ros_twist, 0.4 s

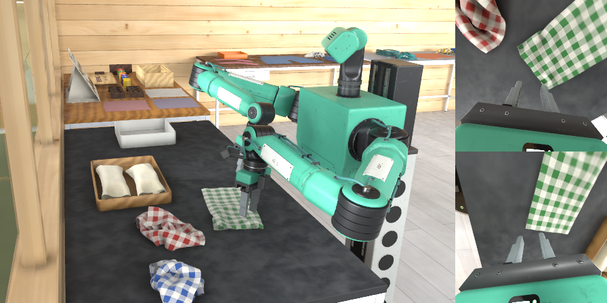R 363 -103 69, 21 -9 -97, 94 29 18, 33. L 458 182 68, 12 1 -99, -81 -58 -10, 40. Base. Camera 896 1266 649, -31 -89 -33, -95 32 2

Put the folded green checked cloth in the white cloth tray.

right_twist: {linear: {x: 0.007, y: 0.031, z: 0.009}, angular: {x: -0.07, y: 0.05, z: 0.68}}
right_gripper: {position: 0.036}
left_twist: {linear: {x: 0.050, y: -0.042, z: 0.009}, angular: {x: -0.01, y: 0.19, z: 0.55}}
left_gripper: {position: 0.041}
cmd_vel: {linear: {x: 0.000, y: 0.000}, angular: {z: 0.000}}
